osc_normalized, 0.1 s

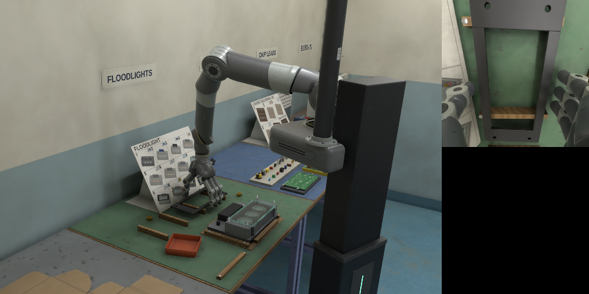R 586 131 38, 0 1 -100, -94 -35 -1, 134, tips 0 -80 176, 30 77 178, 0 77 178, -30 77 178. Base. Camera -852 1114 830, 76 -57 -31, -59 -81 4

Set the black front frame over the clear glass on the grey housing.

[0.000, 0.001, -0.003, 0.000, 0.000, 0.000, -0.76, 0.000, 0.000, 0.000, 0.000, 0.000, 0.000, 0.000, 0.000, 0.000, 0.000, 0.000, 0.000, 0.000, 0.000, 0.000]
